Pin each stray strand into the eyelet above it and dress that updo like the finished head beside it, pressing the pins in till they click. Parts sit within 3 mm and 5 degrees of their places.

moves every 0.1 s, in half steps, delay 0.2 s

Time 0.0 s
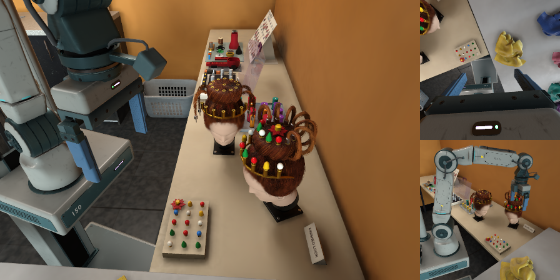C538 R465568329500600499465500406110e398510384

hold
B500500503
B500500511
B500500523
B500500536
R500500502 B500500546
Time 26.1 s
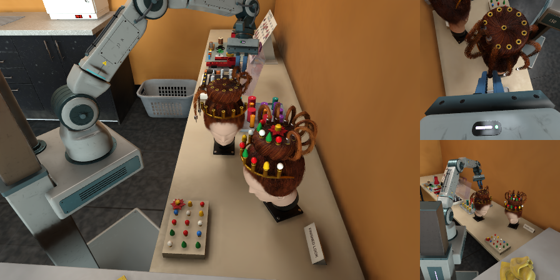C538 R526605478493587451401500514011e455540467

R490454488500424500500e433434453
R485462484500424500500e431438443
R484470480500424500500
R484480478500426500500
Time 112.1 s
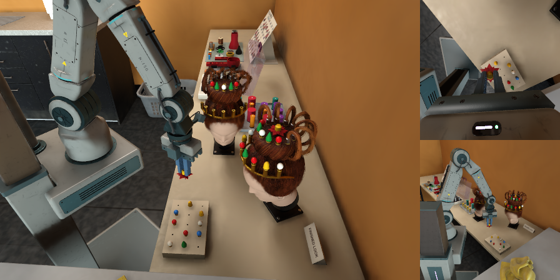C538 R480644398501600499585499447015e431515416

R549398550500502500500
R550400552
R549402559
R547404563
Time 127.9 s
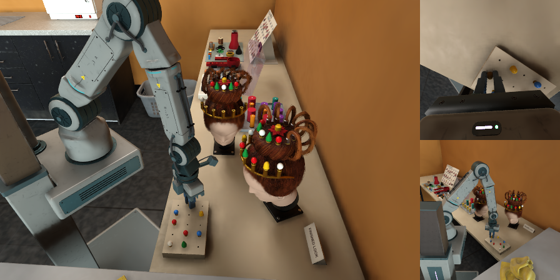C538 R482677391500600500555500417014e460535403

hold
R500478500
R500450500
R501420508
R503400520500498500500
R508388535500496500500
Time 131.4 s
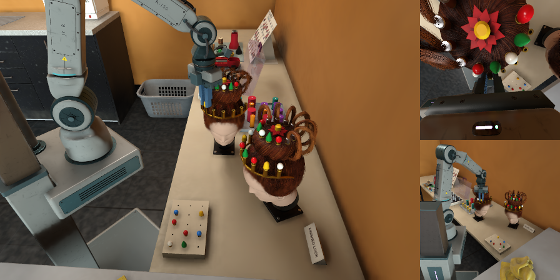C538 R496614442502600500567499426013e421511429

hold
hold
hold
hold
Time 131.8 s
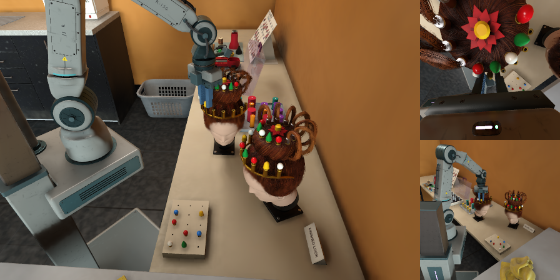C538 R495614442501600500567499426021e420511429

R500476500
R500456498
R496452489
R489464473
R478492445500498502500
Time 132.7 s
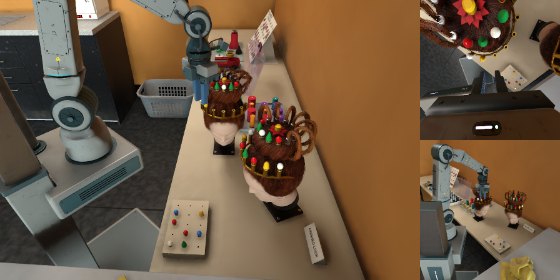C538 R491607431501600500568500427024e413510426

R463576405500492500500
R466580408500492500500
R467584412498492500500
R467588414498492500500e559516467
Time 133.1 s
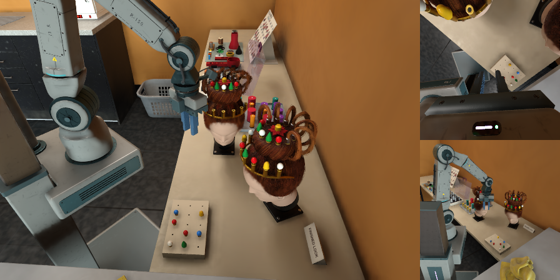C538 R483621410501600500571500430024e414510423

R469590416500492500500
R470592420500492500500
R473596426498494498500
R476600433498496498500
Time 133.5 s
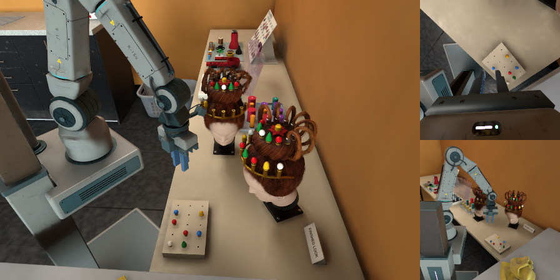C538 R477640392501600500575500434024e427513416

R478598441500496500500
R485580460
R492558479
R497530492
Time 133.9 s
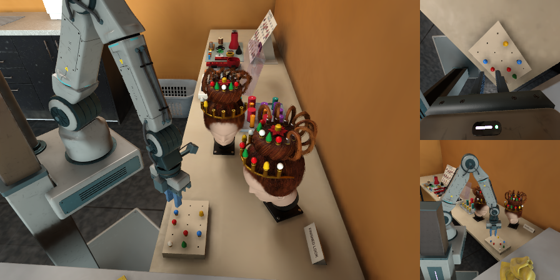C538 R471663376500600500578500437024e446526397

hold
hold
hold
R502516500500498500500
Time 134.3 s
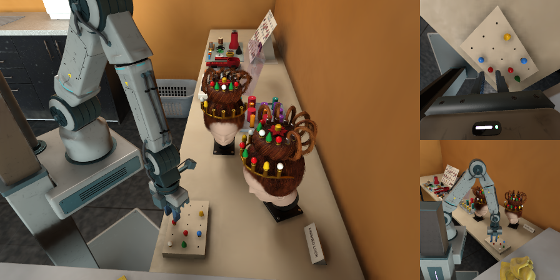C538 R470669374501600500578499438024e448528394

R504532497
R504538497
R500534500
R498520502
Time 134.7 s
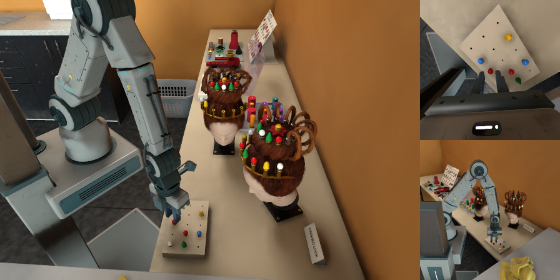C538 R471672374501600500579499438024e450531392

hold
R500500500
R500500500498500500476
hold
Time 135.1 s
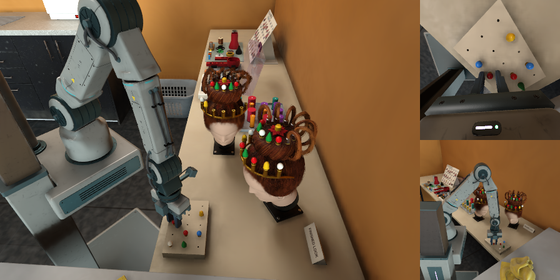C538 R471677374501600500579499438024e453534389

R500500500500500500500
hold
hold
hold
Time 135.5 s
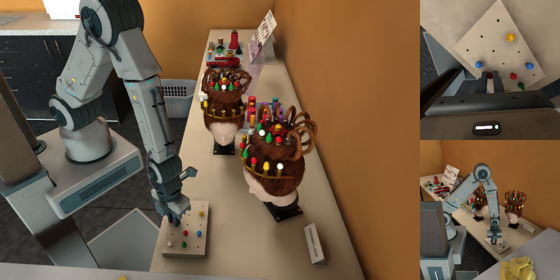C538 R471677373501600500579499438013e453534390

R500478502
R500452502
R504426510
R510410521500498500500
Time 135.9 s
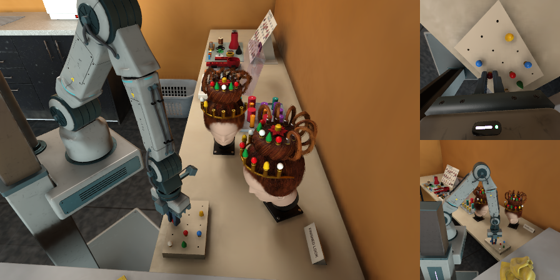C538 R471674374501600500579499438013e452533391

R519400537500496500500
R525396552500494500500
R529398560500494500500
R532402566500492502500
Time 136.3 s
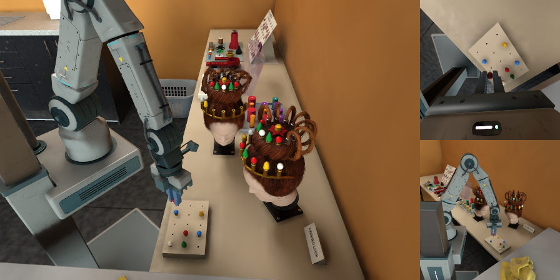C538 R474654380501600499580499440013e441521404

R534406569500490502500
R537410573500490500500
R538414577502490500500
R540418580502488500500
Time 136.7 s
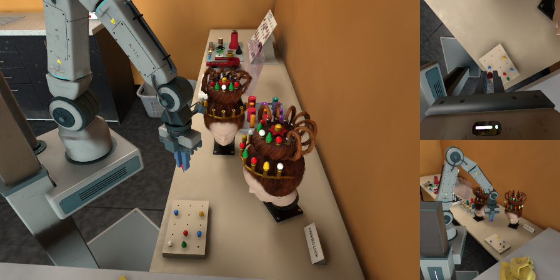C538 R480633394501600499584499445013e425513417

R543422582500488500500
R543426586500490500500
R546432589502492500500
R546440591502494500500
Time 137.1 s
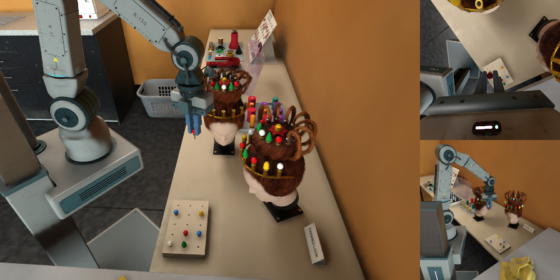C538 R489615411501600499588498452013e416510422

R546456589500494500500
R542474580
R530498556
R516516532502498500500
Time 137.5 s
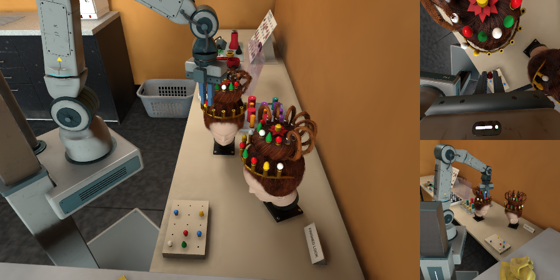C538 R499603433501600499590498456013e418511426

R506516513
hold
hold
hold
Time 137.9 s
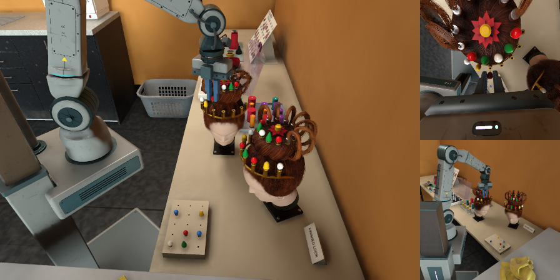C538 R501606437501600500590499457013e422511427

hold
R502508500
R502518500
R502528500
R500532500
R500534500
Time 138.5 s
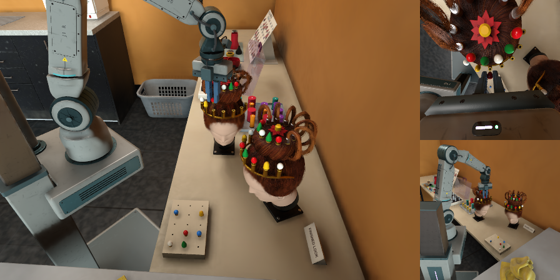C538 R502608437501600500590499457013e423512428

R500530500
R500520500500502502500
hold
hold
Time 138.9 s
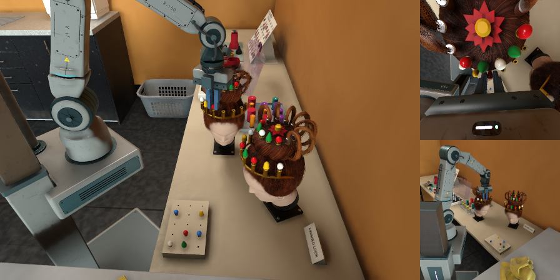C538 R502613437502600500590499457013e425512428

R500506500
R500500500500500500510
R500498500500500500508
hold
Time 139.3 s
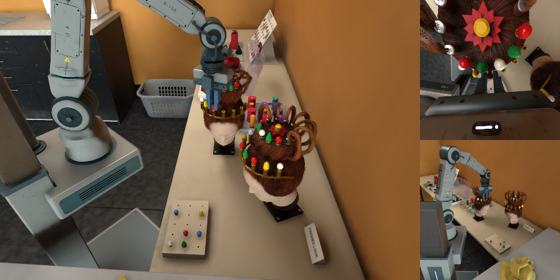C538 R502613437501600500590499456013e426513428

hold
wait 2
R500478500
R500458498
R496454490
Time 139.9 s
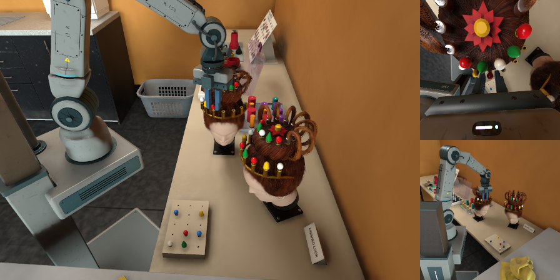C538 R502613437501600500590499456021e425512428

R492464477500498500500
R487488447
R478512421500498502503
R473534403500496502500
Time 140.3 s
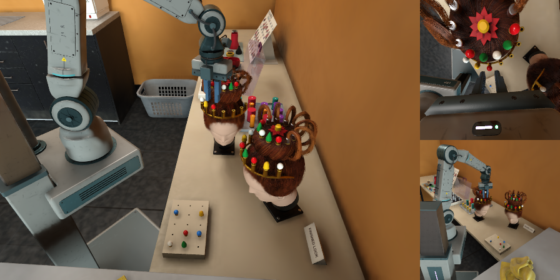C538 R501605435501600500590499457021e421511427

R470550398500494500500
R470558396498494500500
R470564398498494500500
R473568401500492500500
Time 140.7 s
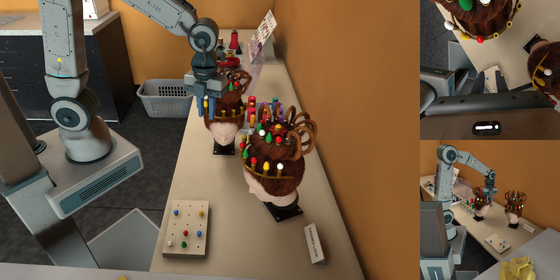C538 R496611415501600500591500459024e419511423

R473570405500490500500
R474574407498490500500
R474576409498492498500
R474578409500492498500
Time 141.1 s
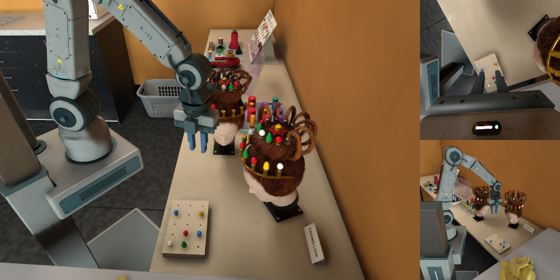C538 R490625394500600500594500465024e426513418

R474582411500492500500
R475586415500492500500
R478588421498494500500
R479590426498496500500
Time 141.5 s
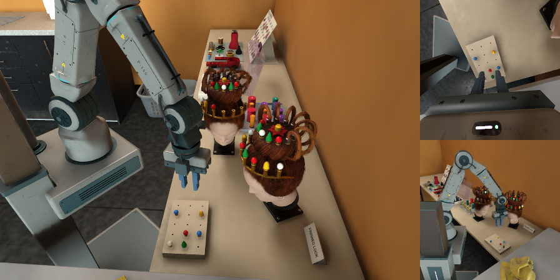C538 R485643374501600500596499471024e437518408

R483588436500496500500
R486574456
R492552475
R497526492
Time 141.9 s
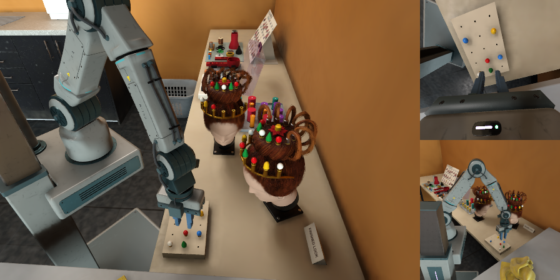C538 R480662358500600500597500475024e448529392

R500508498498500498500
hold
hold
R502516500
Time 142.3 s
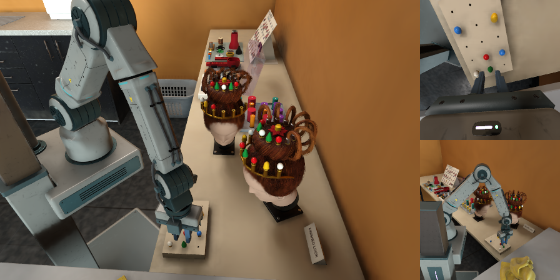C538 R479669355501600500597499475024e451534386

R502532500
R502540500
R500534500
R500520500
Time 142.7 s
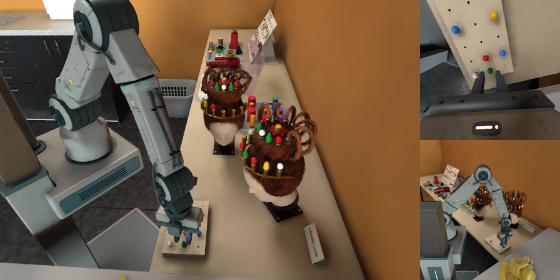C538 R480672355501600499597499475024e452536385

R500506500
hold
R500500500500500500476
R500500500
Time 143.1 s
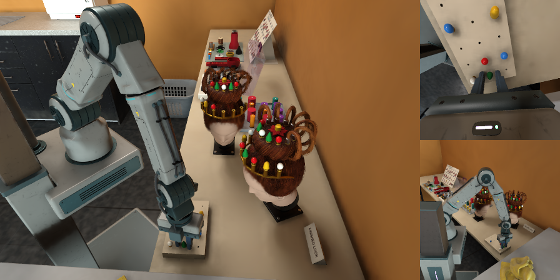C538 R480677355501600499597499475024e454539382

hold
hold
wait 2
R500478500
R500454502
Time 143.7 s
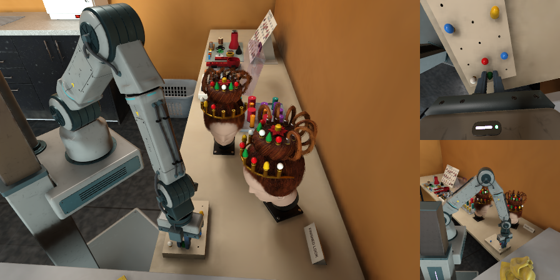C538 R480677355501600499597499475013e454539382

R504432511500498500500
R508418523
R515408542
R522406559500496500500
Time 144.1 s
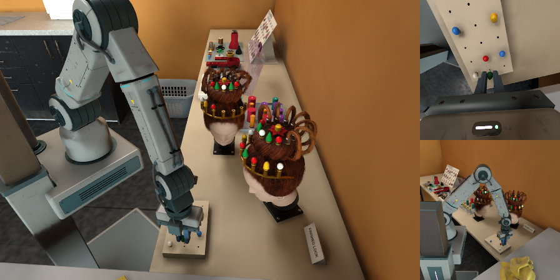C538 R480669356501600499597499475013e450534387

R527408573500494502500
R528412578502494502500
R530416580502494500500
R530418582500494500500
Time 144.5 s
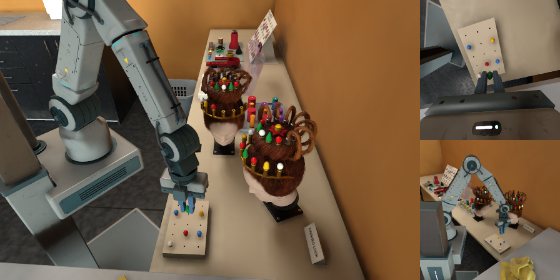C538 R485646370501600499598499479013e438520405

R533422586500492500500
R535426587500492500500
R535428587500492500500
R536430591502492500500
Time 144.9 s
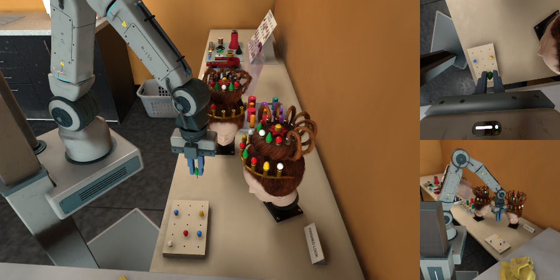C538 R491629388501600499599499484013e429514416

R537434595502492502500
R537436595500492502500
R539442597500494500500
R537448599502496500500
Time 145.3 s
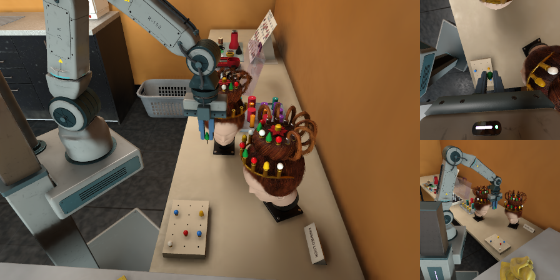C538 R498616405501600500599499489013e424512420

R537462595502496500500
R535478585
R524500559500498500500
R514516534
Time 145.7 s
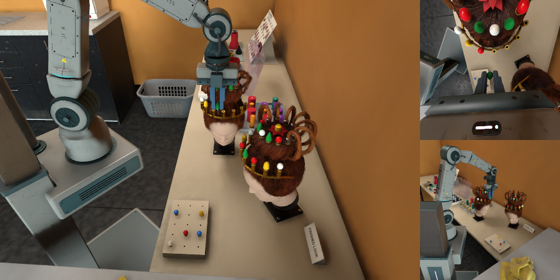C538 R506605426501600500600499493013e425512425

R506514513
hold
hold
hold
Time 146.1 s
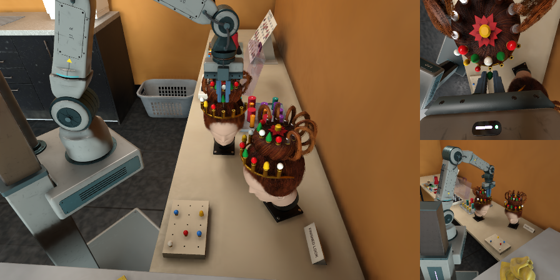C538 R509606435500600500600499494013e429514427

R500510498
R500520498
R500530498
R500534498
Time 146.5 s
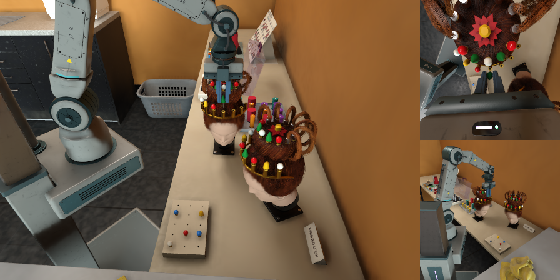C538 R509607435501600500600499494013e429514427

R500534500
R500532500
R500522500
hold
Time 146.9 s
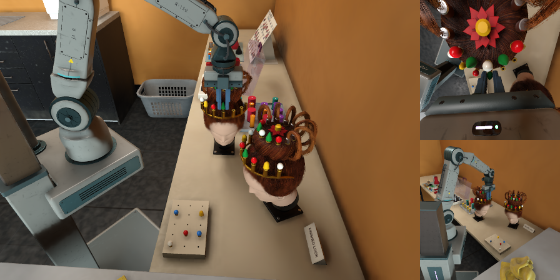C538 R509613435501600500600499493013e432515427

hold
R498508500
R498502500500500500510
R498500500500500500508
hold
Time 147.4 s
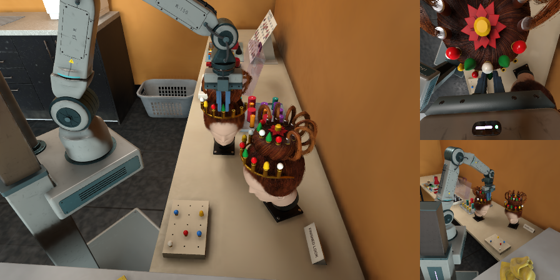C538 R510614435501600500600499493013e432515427

hold
hold
hold
R500476500
R500454498
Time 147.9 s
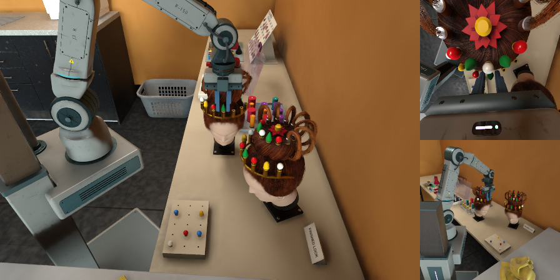C538 R509614435501600500600499493021e432515427

R496452487
R489466471500498500500
R476494443
R463520417500496502503
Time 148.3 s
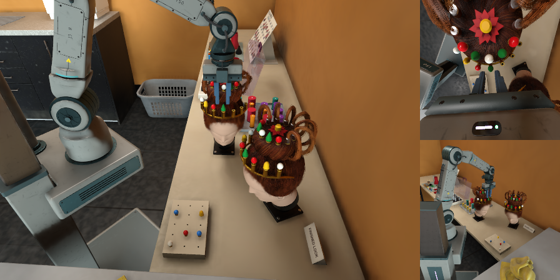C538 R509606433501600500600499494021e428513427

R457544404500494500500
R456558400500494500500
R457568402500492500500
R459574402500490500500
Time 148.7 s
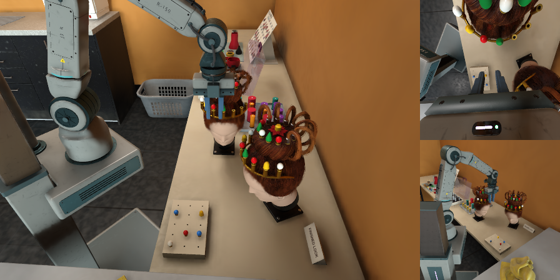C538 R501611415501600500600499497024e424512423

R459580406498488500500
R460582409498488500500
R463586413500488500500
R463590415500488500500
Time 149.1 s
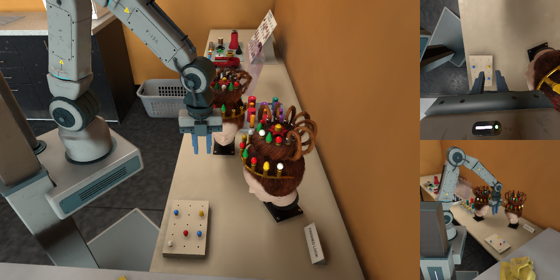C538 R492628394501600500600499505024e427513418

R466592419498490500500
R466594423498492500500
R469598428500492500500
R473598438
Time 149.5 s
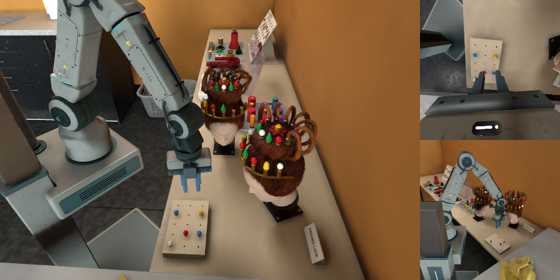C538 R485647376500600500599500513024e438519407

R483582458500498498500
R490558477498498498500
R496530490
hold
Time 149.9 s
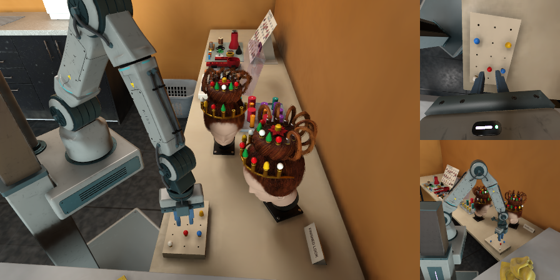C538 R480666365501600500599499516024e448529392

R500500502500500500500
hold
R500502500
R500516500
R500530500
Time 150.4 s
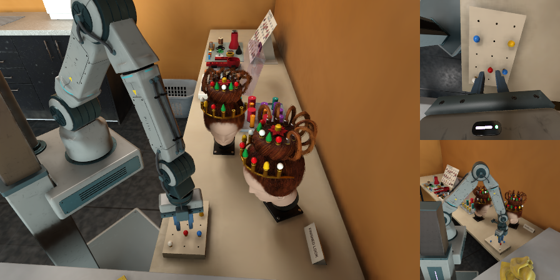C538 R480669364501600500599499517024e450532389

R502536500
R502534500
R500520500
hold
